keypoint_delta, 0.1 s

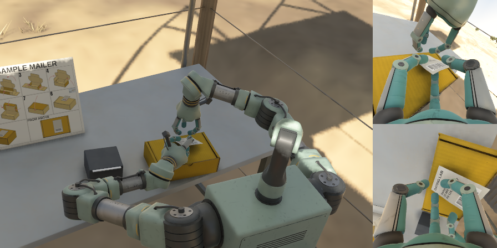R 135 1163 1442, -2 99 17, 11 17 -98, 28, tips 0 -22 147, 19 11 146, -19 11 147. L 134 1152 1355, 36 14 92, 56 -82 -9, 32, tips 0 24 146, 21 -12 147, -21 -12 146. Base. Camera 1291, 8 62 78, 99 -12 0

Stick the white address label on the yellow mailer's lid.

R500501500498500504500502495t500500500i500500501m500500500 L500503500502504500498513497t500499500i500500499m499500501 B500500500
